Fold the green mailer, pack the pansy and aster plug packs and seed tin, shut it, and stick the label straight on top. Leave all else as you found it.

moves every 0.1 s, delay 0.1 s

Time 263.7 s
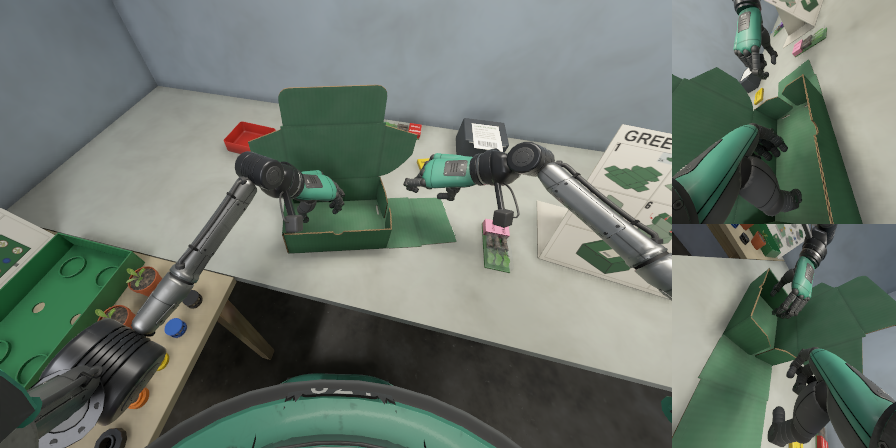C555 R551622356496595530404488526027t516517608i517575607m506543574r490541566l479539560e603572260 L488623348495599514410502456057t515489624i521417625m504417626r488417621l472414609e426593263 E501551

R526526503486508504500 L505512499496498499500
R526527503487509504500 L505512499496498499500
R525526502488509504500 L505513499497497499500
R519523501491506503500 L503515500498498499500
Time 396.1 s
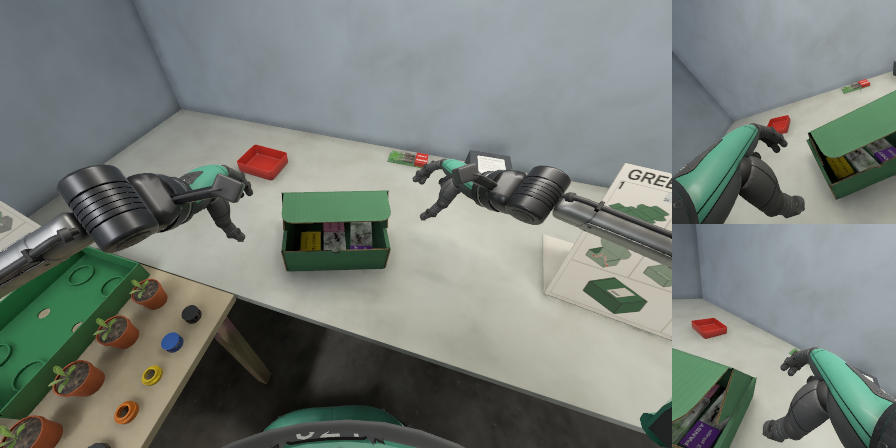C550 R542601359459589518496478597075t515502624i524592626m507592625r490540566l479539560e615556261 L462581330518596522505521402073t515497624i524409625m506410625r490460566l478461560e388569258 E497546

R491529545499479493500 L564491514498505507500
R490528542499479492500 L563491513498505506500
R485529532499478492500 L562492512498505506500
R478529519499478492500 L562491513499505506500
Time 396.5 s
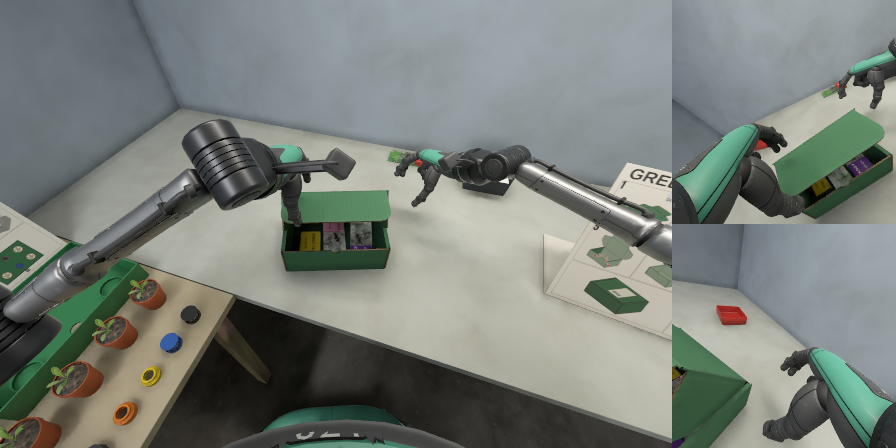C550 R539612376465593504465483592075t515502624i524592626m507592625r490540566l479539560e600561278 L488577335509598517496517402073t515497624i524409625m506410625r490460566l478461560e412572279 E497546

R469529498498478493500 L563491514499504506500e558484534
R465525483498480493500 L559492512499504505500e549472531
R476516483499487495500 L538494507499503503500e528476520
R490506492 L514497502
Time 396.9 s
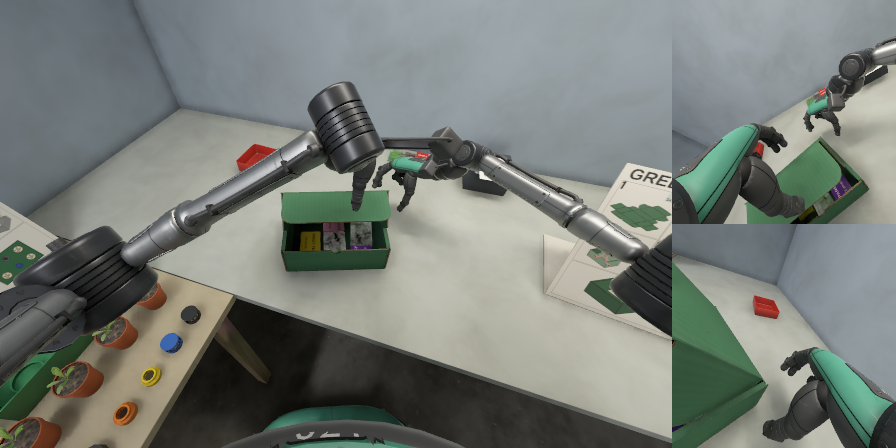C550 R527623374474596493438489578075t515502624i524592626m507592625r490540566l479539560e590565285 L512574340501599514489514402073t515497624i524409625m506410625r490460566l478461560e432563291 E497546

hold
hold
hold
hold
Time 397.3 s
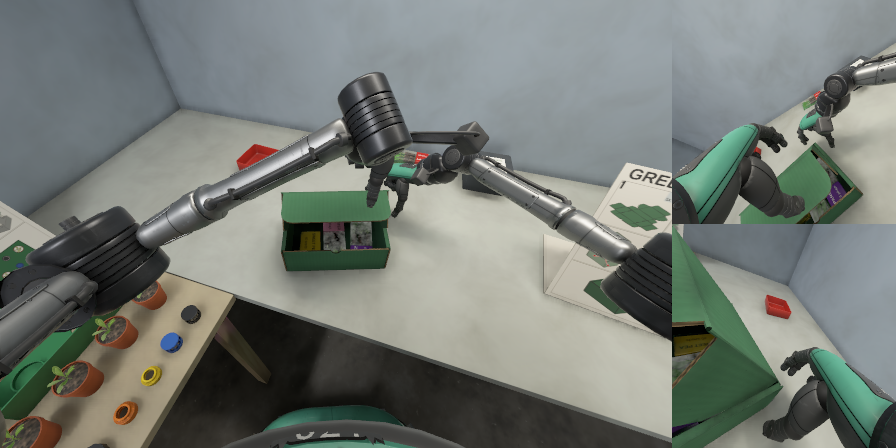C550 R526623373475597492437490577075t515502624i524592626m507592625r490540566l479539560e590565285 L513574341501599514488514402073t515497624i524409625m506410625r490460566l478461560e432563292 E497546

hold
R500501500 L500500500
L500500500
R500500500
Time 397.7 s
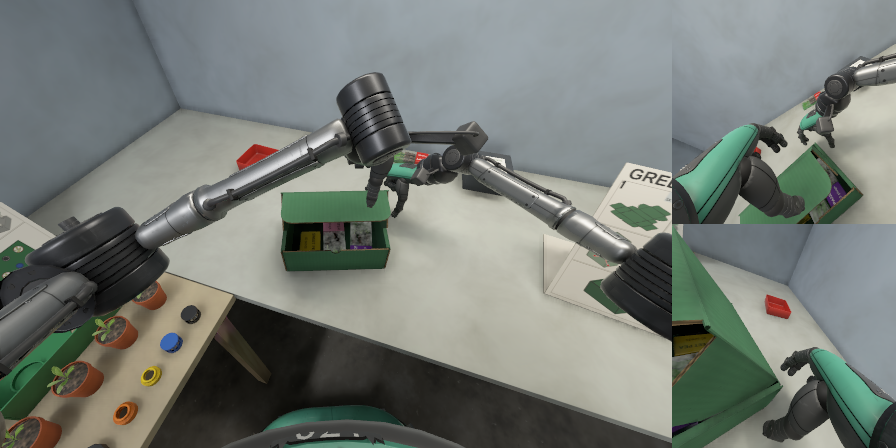C550 R526624373475597492437490577075t515502624i524592626m507592625r490540566l479539560e590565285 L513574341502599514488514402073t515497624i524409625m506410625r490460566l478461560e432563292 E497546

hold
hold
hold
Lt500503500i499496500m500497500r500500503l501500501
Lt500509500i498491500m499492500r499499525l502503513
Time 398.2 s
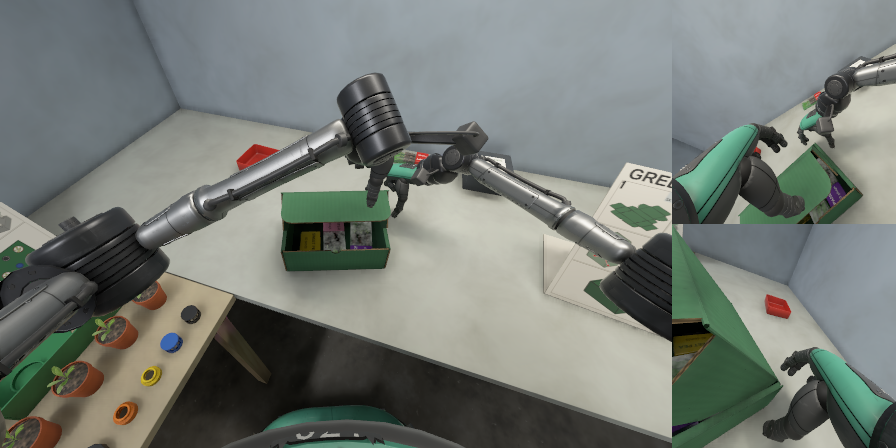C550 R526624373475597492437490577075t515502624i524592626m507592625r490540566l479539560e590565285 L513574341502599514488514402074t515498624i524408625m506409625r490460567l479461560e432563292 E497546

Lt500513499i498490500m498487500r496474550l499491538
Lt500511499i498490499m498488500r496448550l493459546
Lr498438527l492435527
Lr501465507l494448504
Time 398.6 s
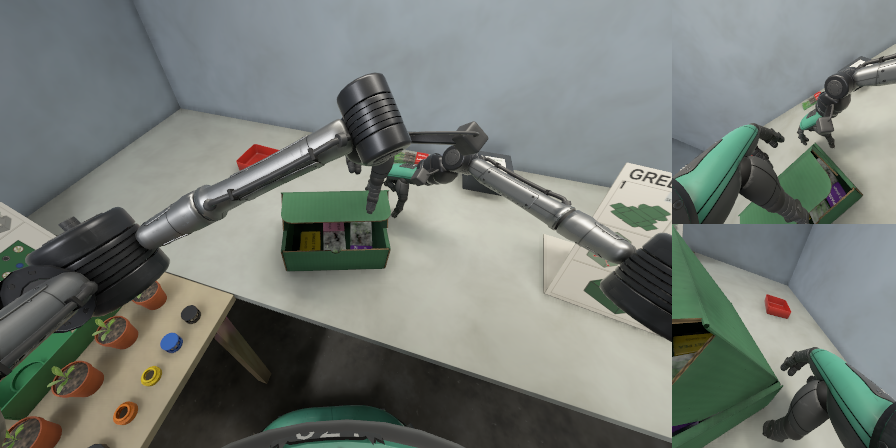C550 R526624373475597492437490577075t515502624i524592626m507592625r490540566l479539560e590565285 L513574341502599514488514402096t515512623i521395624m504395626r486413624l473423610e432563292 E497546

Lm500499500r501483498l499474493
Lr500492498l500491496
R499501498 L500502501499500500500t500490502i500506501m500505500r500502498l501504502
R498503494 L501507503497499501500t500485502i500511501m500511500r500511499
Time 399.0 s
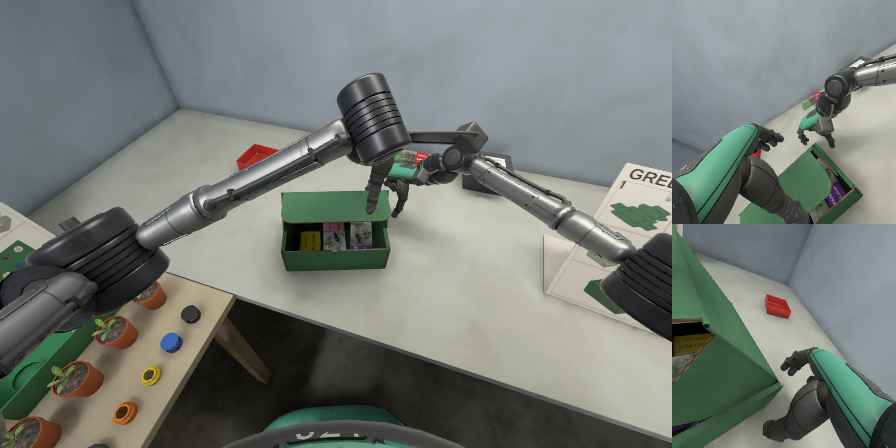C550 R526624373475597492437490577075t515502624i524592626m507592625r490540566l479539560e590565285 L513574341502599513488514402096t515510624i521398625m504395626r487396622l472398604e432563292 E497546

R497505492500499500500 L502511505494499501500t500486501i500510500m500511500r500512500l500507503
R496506491 L502513505493499501500t500492500i500506499m500511500r500506500l500506503
R496506491 L502513505494500500500t500499499i500500499m500504500r500505500l500505502
R496505491 L501513505494500500500t500499500i500503500m500505500
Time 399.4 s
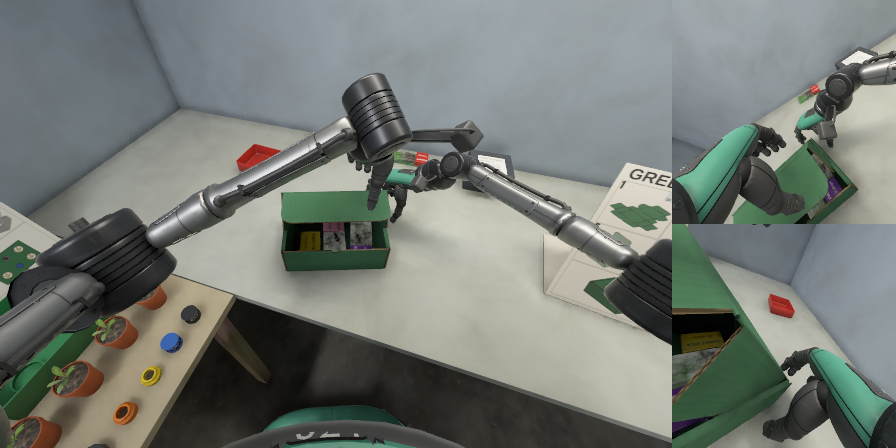C550 R524626370475597492436490576075t515502624i524592626m507592625r490540566l479539560e591566283 L514579343500600505489505401072t515496625i521408626m504409626r487408621l472407608e434564292 E497546

R497505491500499500500 L501512504495500500500t500493500m500501500
R497505491 L501513503497499500500t500499500i500501500m500502500
R497503492 L501513503t500497500i500501500m500502500
R497502494i500499500 L500514504t500503500m500501500
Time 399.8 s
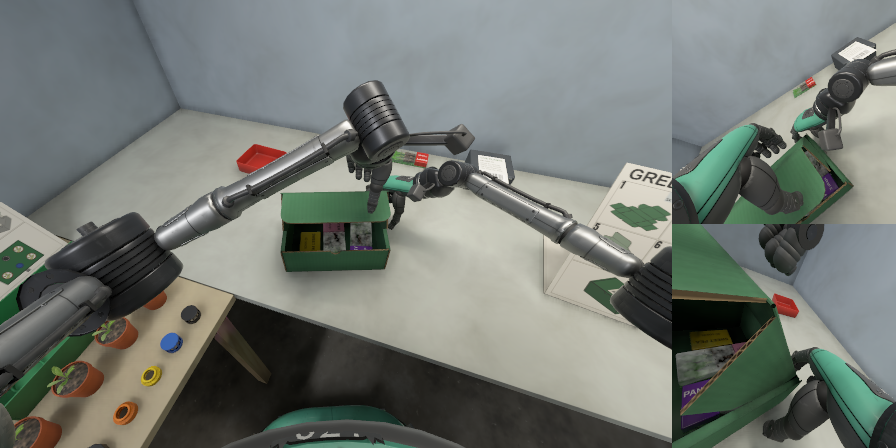C550 R523628366475597492436490576076t515502624i523593625m507592625r490540566l479539560e593567281 L515585344500600500490500401067t515493625i521410626m504411626r487411621l472409608e435565291 E497546

R498501495 L499515505501500500500
R499501497 L499517507502500500500
Ri501498500 L499517509504500500500
Ri501497500 L499517510507500500500
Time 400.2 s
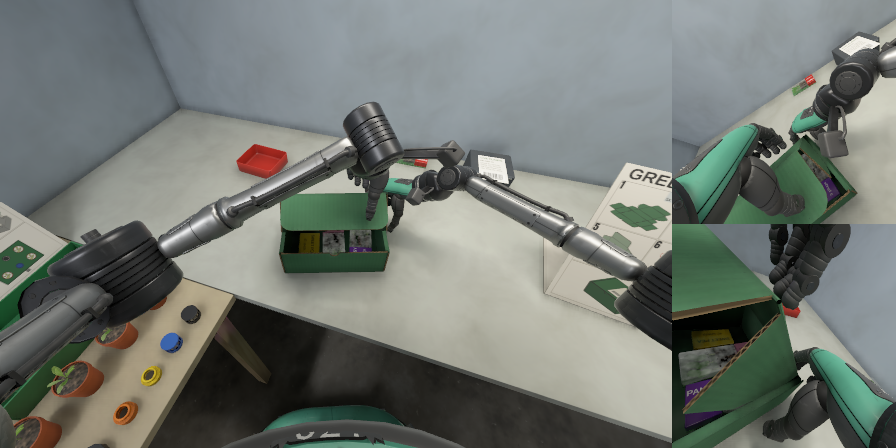C550 R523628365475597492436490576076t515502624i523593625m507592625r490540566l479539560e593567281 L515591347500600502490502401071t515497625i521411626m504411626r487411621l472409608e435567290 E497546

L498515511510500499500
Ri501496500 L498514513512501498500t500496500
L498510511510501499500
L499506506t499495500
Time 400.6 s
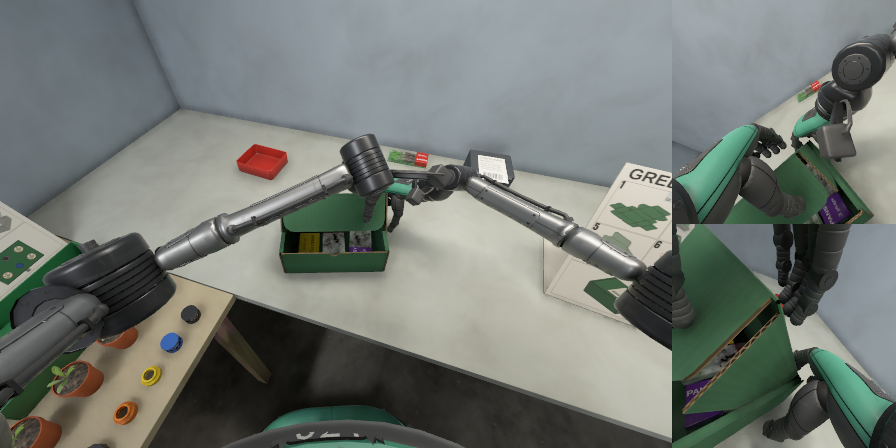C550 R523628365475596492436490576076t515502624i523593625m507592625r490540566l479539560e593567281 L514596352502599516489516402072t516498624i521411626m504411626r487411621l472409608e432570288 E497546

Ri501496501 Lt499494500
hold
Ri501495501
Lt499495500
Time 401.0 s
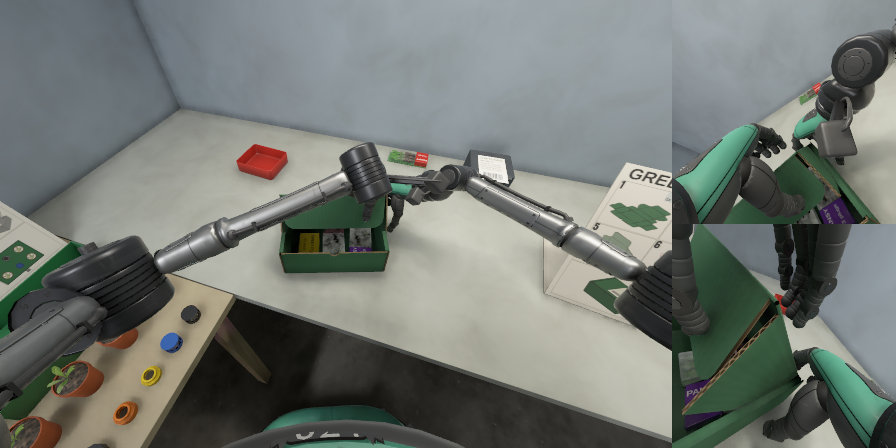C550 R523628366475596492436490576076t515502624i523593625m507592625r490540566l479539560e593567281 L514597352502599517489517402070t515496624i521411626m504411626r487411621l472409608e432570288 E497546

L498505499t499495500e496500500
Ri502495501 L498511495501500500500e494502497
L497515492
Ri501494501 L498517492t499496501
Ri501495500 L499518493
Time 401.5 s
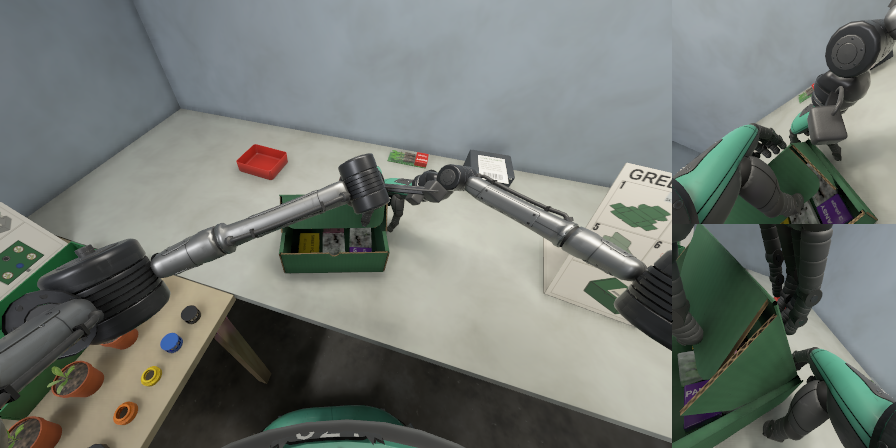C550 R523628366475596492436489576075t515502624i524592626m507592625r490540566l479539560e593567281 L514601350502598518489518402068t515494624i521411626m504411626r487411621l472409608e430572286 E497546

L500518495499500500500
L500519495497500500500
Ri500496500 L500519496495500501500t500497500i500501500r500503500l500503501
L500516496495500501500t501492500i500505501m500504500r500505500l500505501
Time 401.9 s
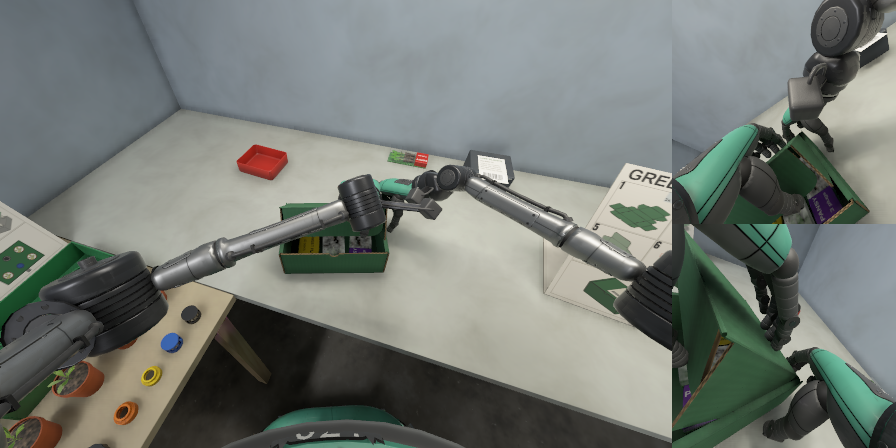C550 R523629366475596492436490576075t515502624i524591625m507592625r490540566l479539560e593567281 L514608349502599516489516402072t514496625i521408625m504409625r487411621l472409608e430575284 E497546

hold
L499507499
hold
Lt500493500
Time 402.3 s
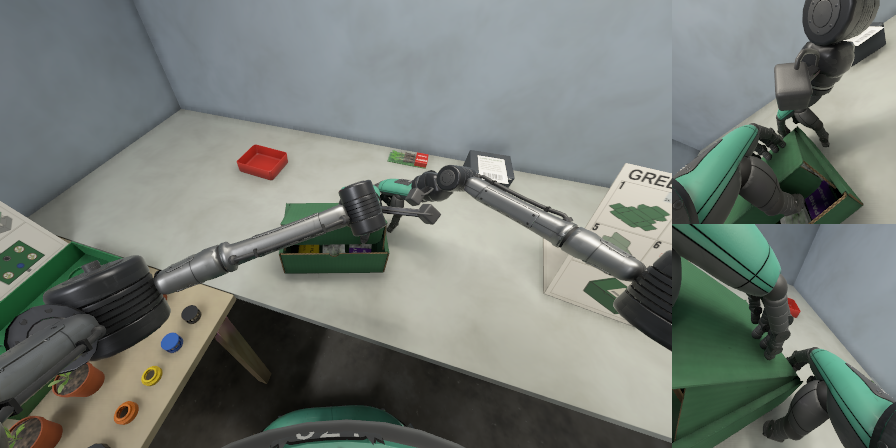C550 R523629366475597492436490576075t515502624i524591625m507592625r490540566l479539560e593567281 L514610348502599515489515402071t515495625i520409626m504409625r487415621l472414609e431575284 E497546

Lt500495500i500503500m500504500
L499506497t500498500i500501500m500502500
L498506495496501501500t500501500i500499500m500499500r500499500
Ri500497501 L498506493t500501500i500499500m500499500l500498500
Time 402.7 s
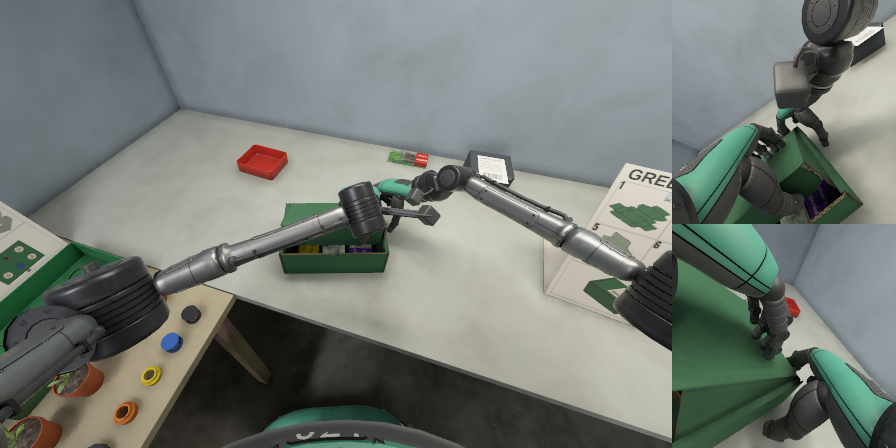C550 R523629366475596492436490576075t515502624i524591625m507592625r490540566l479539560e593567281 L514610347501599514489514402075t516497624i520407625m504407625r487415621l472414609e430575284 E497546

L498505493496501500500t500501500i500499500m500499500r500498500l500497500
L499505494495500500500t499500500r500498500l500497500
L499505494494500501500t499503500i500498501m500499500r500495500l500496499
L499505494494500501500t499508500i500493500m500493501r500488500l501491496
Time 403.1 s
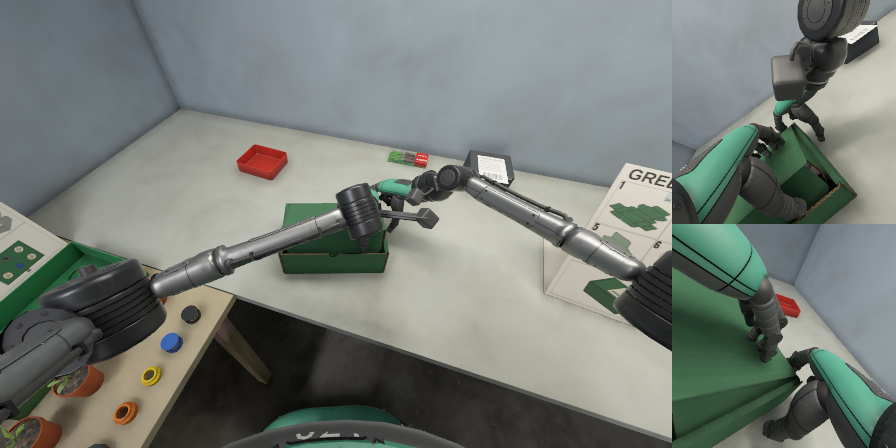C550 R523629365475596492436490576075t515502624i524591626m507592625r490540566l479539560e593567281 L513611345501599511488511401086t516502624i520401625m504401624r487410621l472410609e430576283 E497546

L499505495494500501500t499512498i501493499m500491501r500483500l500487494
L499506495494500501500t500509498i501494498m500491501r500490500
L499507495495500501500t500503499r500494500
Ri501498500 L499508495494500501500l500497498
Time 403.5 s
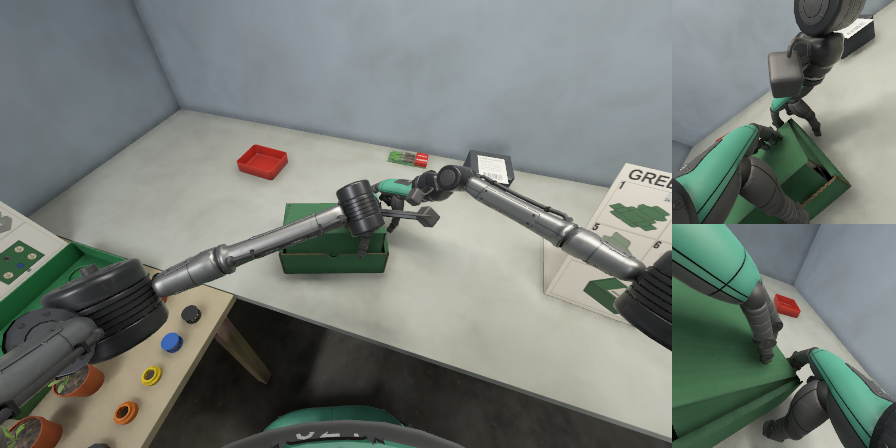C550 R523629365475597492436490576075t515502624i524591626m507592625r490540566l479539560e593567281 L513612343501600506488506401096t515513623i521392623m504389625r487395622l472397603e430576283 E497546

L500509495494500501500i501504502m501502501l500498499
L500510496i500506502
Ri500498500 L500511497i500507502m501505501
L499511497i500507501m501507501
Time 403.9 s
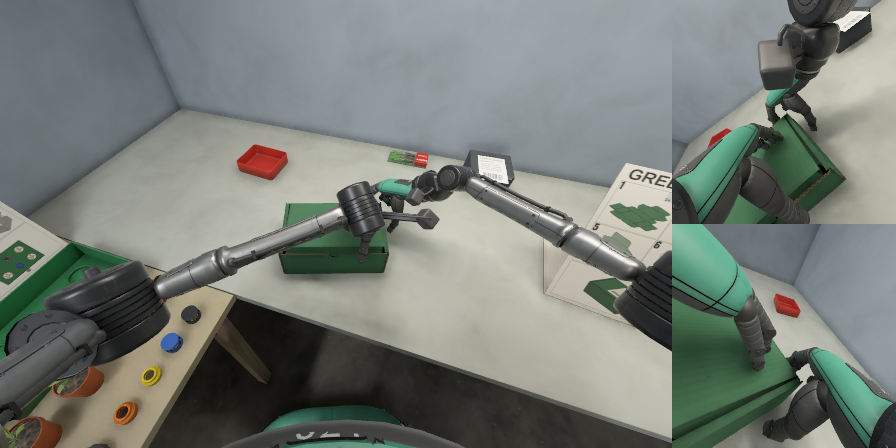C550 R523629365475596492436490576075t515502624i524591626m507592625r490540566l479539560e593567281 L513614342500600503488503401096t515512623i521396624m504388625r487393622l472396602e430577283 E497546

L500510497i500506502m501508501e499500500
R500500500 L500508497m500509502
Li500499500m500510502
Ri500499500 Lm500511502
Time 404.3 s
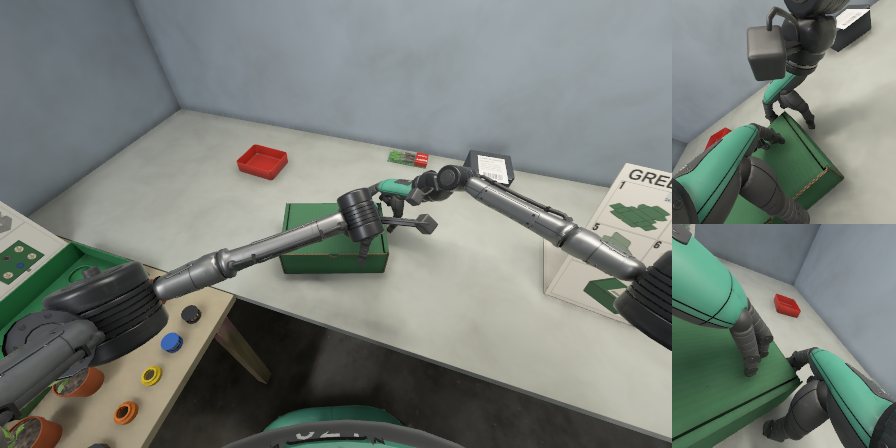C550 R523629365475597492436490576075t515502624i524591626m507592625r490540566l479539560e593567281 L513616342500600503488503401096t515512623i521400625m504388624r487393622l472395602e430576283 E497546

Li500497499m500512503
Li500499500m500512503
Li500501500m501513503
Lm501514503
Lm501515503
Li500502500m501515503
Li499502501m500516503
Ri501500500 Li500498500m500517503
Li500495499
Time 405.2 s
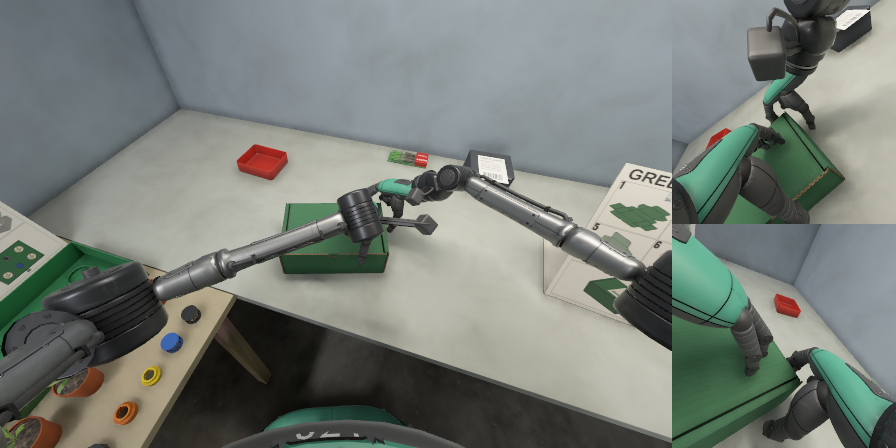C550 R523629365475597492436490576075t515502624i524591625m507592625r490540566l479539560e593567281 L513616342500600504488504401096t515512623i521400626m504391625r487393622l472395602e430576283 E497546

Li500494498m501516502
Li500496499
Lm501515502
hold
hold
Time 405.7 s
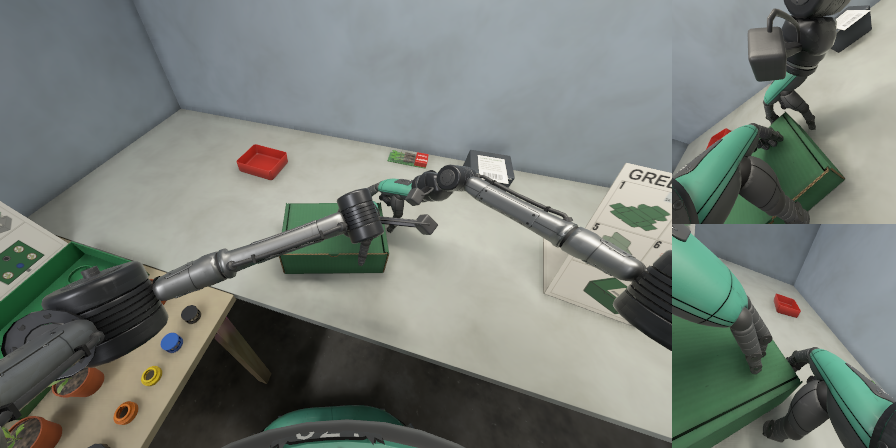C550 R523629365475597492436490576075t515502624i524592625m507592625r490540566l479539560e593567281 L513616342500600504488504401096t515512623i521394624m504396625r487393622l472395602e430576283 E497546

Ri500500499 Lm500512502
hold
hold
Ri499500501 Lm500511502
Lm501510503
hold
Ri500499500
Lm501509502
hold
Ri501500500 Lm500508501
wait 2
Lm501507502
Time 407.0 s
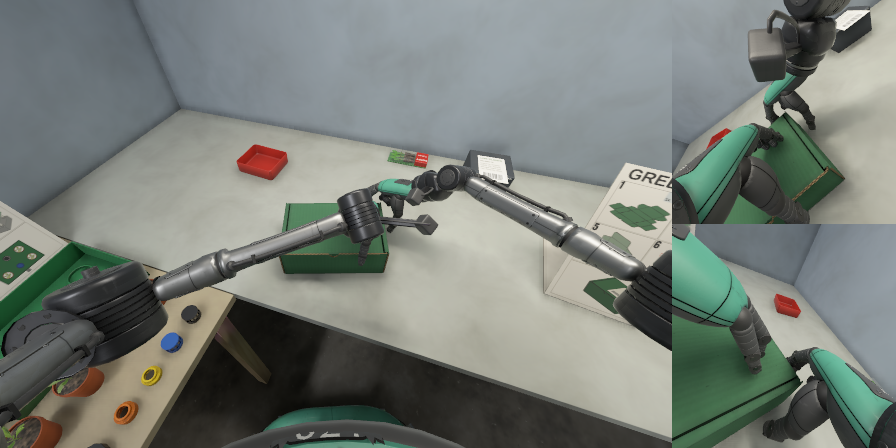C550 R523629365475597492436490576075t515502624i524592625m507592625r490540566l479539560e593567281 L513616342500600504488504401096t515512623i521394624m504395625r487393622l472395602e430576283 E497546

hold
hold
Lm501507501
Ri500499500 Lm501506501
hold
hold
hold
L500507498496500500500m500505502
hold
hold
hold
L499507499
Lm501505502
hold
hold
Ri500499501
Lm500504502
hold
Ri500499500
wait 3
Lm501503501
Ri500499499
hold
hold
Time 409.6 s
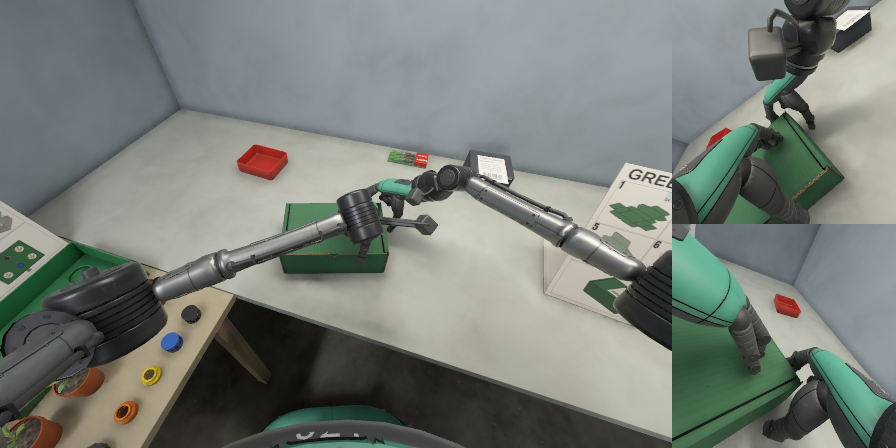C550 R523629366475597492436490576075t515502624i523592625m507592625r490540566l479539560e593567281 L513616342500600504488504401096t515512623i521394624m504394625r487393622l472395602e430576283 E497546

hold
R509480510t500504500i500498500m500495500 L500490499t500490501i500509501m500506500r500505500l500503502
R518460518501501500500t500510500m500489500e508482506 L499475500496501501500t500484501i500514501m500511500r500511500l500508504
R529452518505506499500t500511500m500488500 L494468506497506500500t500484501i500514501m499511500r500512500l500509505
R535462510508511498500t500511500m500488500 L486475510498512501500t500486500i500512500m500512500r500512500l500508504
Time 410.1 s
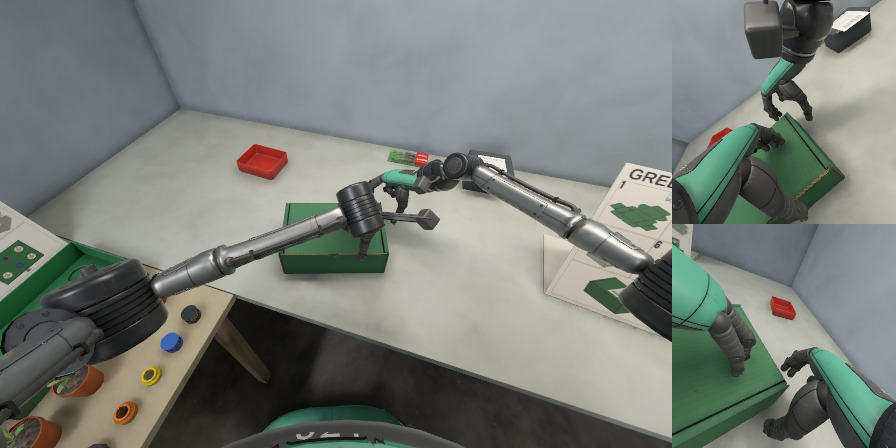C550 R528618370475597494437489577064t515508625i523590625m507584625r490540566l479539560e597562281 L513610341500600501487501401080t515500624i521406625m504403625r487401622l472401605e429574284 E497546

R541477505512516497500t500510500m500488500 L481485512498515501500t500486500i500512500m500512500r500512500l500506503
R543489505514519496500t500510500m500495500 L480492513499516501500t500488500i500511500m500512500r500512500l501509502
R544497505515520496500t500508500m500495500 L480497514499517501500t500495500i500506500m500512500r500512500l501511501
R544498506516520496500t500505499i500491501m499496499r500500499l500500499 L479498515499517500500t500497500i500505500m500505500r500506500l500512500
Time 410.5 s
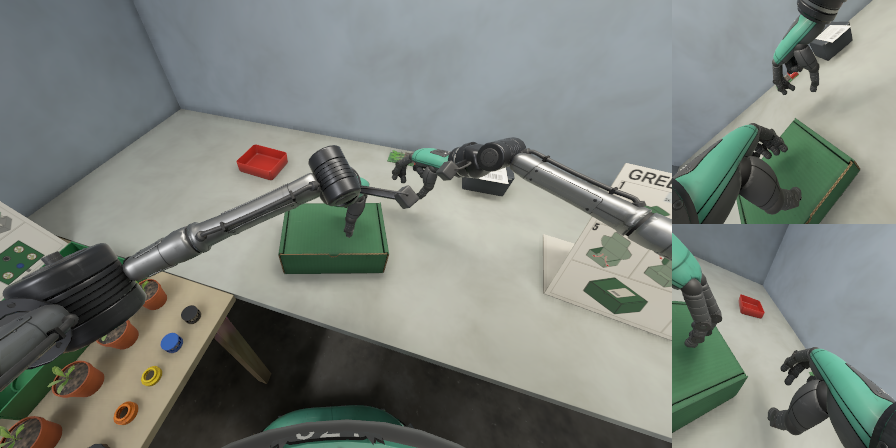C550 R545610374481597516455477586046t515521625i523590625m507572625r490540566l479539560e608557272 L505604346498600500466499406050t515484624i521420626m504418625r487417622l473412609e420570285 E497546

R544498505516520496500t500499500i500496501m500498500r501500500l501500500 L479498515499516500500t500498500i500504500m500505500r500505500l500505500
R543497506516520496500t500501500i500492500 L479498514499516501500t500494499i500505499m500502499r500503500l500504500
R543497507516520495500i500490499r500500501l500500501 L480498513499517501500t500501500i500501500m500502500r500502500
R543498507516521495500t500501500i500489500 L480498514499517501500t500496500i500503500m500502500r500502500
